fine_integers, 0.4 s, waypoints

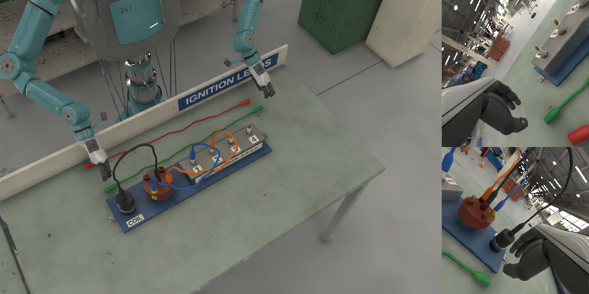R 543 -376 127, 21 -8 -97, 98 -3 21, 25, tips 15 26 125, 21 66 126, 4 67 125. L 534 308 114, 7 23 -97, -100 -2 -8, 30, tips 15 -25 125, 22 -69 126, 4 -69 125. Base. Camera 1339 -439 1390, -45 30 -84, 54 84 2
54257,-37583,12729,21093,20375,1443,2532,1509,2644,12467,2093,6637,12585,405,6715,12531,53356,30809,11403,-20982,20341,1543,2996,1494,-2451,12452,2158,-6945,12580,384,-6950,12520,0,0,0

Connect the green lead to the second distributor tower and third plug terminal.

54025,-38921,6243,20327,20353,361,2526,1524,2638,12465,2092,6630,12586,407,6722,12528,53209,30793,6295,-20715,20532,1827,3016,1509,-2387,12454,2155,-6952,12578,387,-6957,12517,1,0,0
